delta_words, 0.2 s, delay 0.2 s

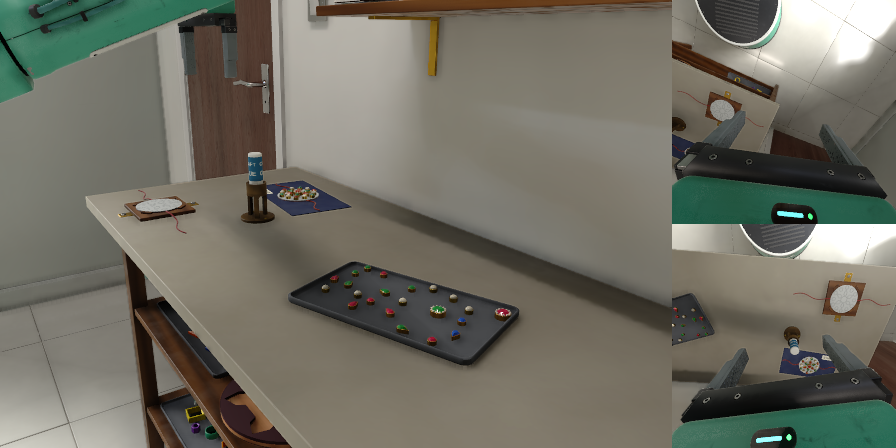R -227 63 1060, 0 100 0, -74 0 67, 110. L -665 63 1260, 0 100 0, -74 0 67, 110. Base. Camera 1174, 0 32 95, 100 0 0

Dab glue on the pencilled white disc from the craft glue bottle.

R right 7 down 11 away 8 tipaway 1 cw 5 tipright 1 close 40 L right 1 tipaway 0 B500500500
